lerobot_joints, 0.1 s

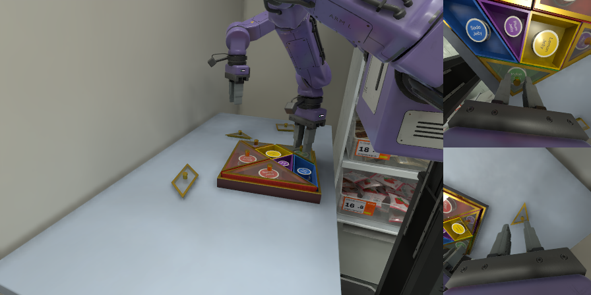R joints 134 29 39 98 106 77 -23, 520 -181 153, 0 0 -100, 69 -73 0, 29. L joints 121 -3 64 119 -55 -62 -4, 264 -64 58, 0 0 -100, 77 -64 0, 27. Torso joints 727. Base. Camera 250 675 355, 32 -86 -40, -93 -36 1
{"right_j1.pos": 133.8, "right_j2.pos": 29.4, "right_j3.pos": 39.1, "right_j4.pos": 97.6, "right_j5.pos": 106.0, "right_j6.pos": 76.7, "right_j7.pos": -22.8, "right_grip.pos": 31, "left_j1.pos": 120.9, "left_j2.pos": -2.9, "left_j3.pos": 64.1, "left_j4.pos": 119.0, "left_j5.pos": -54.6, "left_j6.pos": -62.4, "left_j7.pos": -4.4, "left_grip.pos": 29, "t1.pos": 726.6, "forward.pos": 0.0, "left.pos": 0.0, "turn_left.pos": 0.0}

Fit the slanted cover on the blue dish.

{"right_j1.pos": 133.8, "right_j2.pos": 29.4, "right_j3.pos": 39.1, "right_j4.pos": 97.6, "right_j5.pos": 106.0, "right_j6.pos": 76.7, "right_j7.pos": -22.8, "right_grip.pos": 31, "left_j1.pos": 121.8, "left_j2.pos": -2.2, "left_j3.pos": 65.0, "left_j4.pos": 119.2, "left_j5.pos": -53.1, "left_j6.pos": -63.4, "left_j7.pos": -4.8, "left_grip.pos": 29, "t1.pos": 726.7, "forward.pos": -0.2, "left.pos": 0.0, "turn_left.pos": 0.0}
